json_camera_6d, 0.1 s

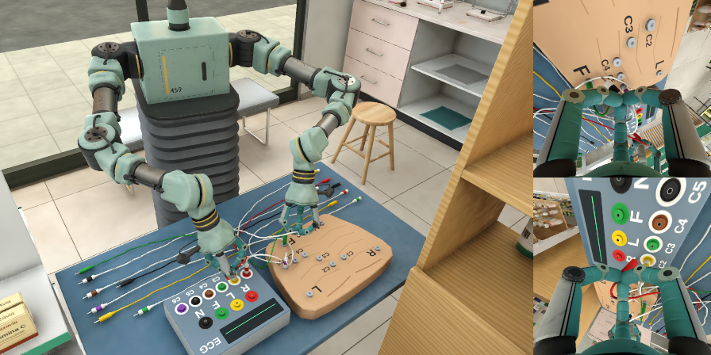R -82 230 994, 34 84 43, -15 -41 90, 1, tips 0 -9 133, 5 3 130, -8 6 133. L 88 156 1126, -7 98 21, 82 17 -54, 1, tips 0 8 132, 7 -4 129, -7 -7 133. Base. Camera 929, 4 -79 -61
{"right": {"position": [-0.082, 0.230, 0.994], "rotation": [-0.929, 0.370, 0.011, -0.151, -0.406, 0.901], "gripper": 0.001, "thumb": [0.000, -0.009, 0.133], "index": [0.005, 0.003, 0.130], "middle": [-0.008, 0.006, 0.133]}, "left": {"position": [0.088, 0.156, 1.126], "rotation": [0.566, -0.136, 0.813, 0.822, 0.172, -0.544], "gripper": 0.001, "thumb": [0.000, 0.008, 0.132], "index": [0.007, -0.004, 0.129], "middle": [-0.007, -0.007, 0.133]}, "base": [0.000, 0.000, 0.000]}

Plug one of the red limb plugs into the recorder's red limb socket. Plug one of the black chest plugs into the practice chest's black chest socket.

{"right": {"position": [-0.033, 0.245, 0.984], "rotation": [-0.917, 0.385, 0.103, -0.067, -0.405, 0.912], "gripper": 0.000, "thumb": [0.000, -0.002, 0.128], "index": [0.000, 0.000, 0.127], "middle": [0.001, 0.000, 0.126]}, "left": {"position": [0.082, 0.187, 1.095], "rotation": [0.541, -0.107, 0.835, 0.839, 0.142, -0.525], "gripper": 0.000, "thumb": [0.000, 0.000, 0.127], "index": [0.001, -0.001, 0.126], "middle": [0.004, 0.002, 0.124]}, "base": [0.000, 0.000, 0.000]}
